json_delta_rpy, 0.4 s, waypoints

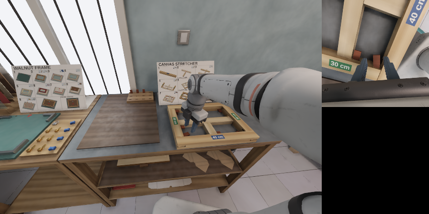R 388 93 74, 1 -1 -100, -78 -63 -1, 36. Base. Camera 9 166 461, 79 15 -60, 18 -98 0

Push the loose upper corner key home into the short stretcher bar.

{"arm": {"position": {"x": 1.3, "y": 20.6, "z": 0.0}, "rotation": {"roll": 0.3, "pitch": 0.4, "yaw": 23.7}, "grip": 0.82}, "base": {"forward": 0.1, "left": 0.0, "turn_left": 0.0}}
